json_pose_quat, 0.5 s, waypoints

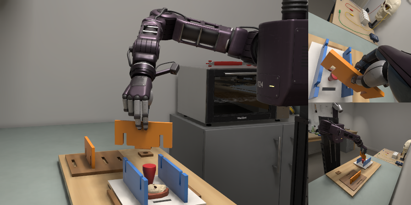R 477 64 181, 0 3 -100, 39 92 2, 4, tips 12 32 105, 20 49 105, 5 48 105, -8 35 50, -18 34 45. Base. Camera 637 905 356, -21 -97 -14, -98 22 0
{"arm": {"position": [0.477, 0.064, 0.181], "rotation": [0.004, -0.198, -0.980, -0.013], "gripper": 0.004, "thumb": [0.012, 0.032, 0.105], "index": [0.020, 0.049, 0.105], "middle": [0.005, 0.048, 0.105], "ring": [-0.008, 0.035, 0.050], "little": [-0.018, 0.034, 0.045]}, "base": [0.000, 0.000, 0.000]}

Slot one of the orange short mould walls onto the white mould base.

{"arm": {"position": [0.466, 0.142, 0.180], "rotation": [0.005, -0.012, -1.000, -0.019], "gripper": 0.000, "thumb": [0.014, 0.041, 0.102], "index": [0.019, 0.045, 0.104], "middle": [0.005, 0.044, 0.104], "ring": [-0.008, 0.035, 0.049]}}
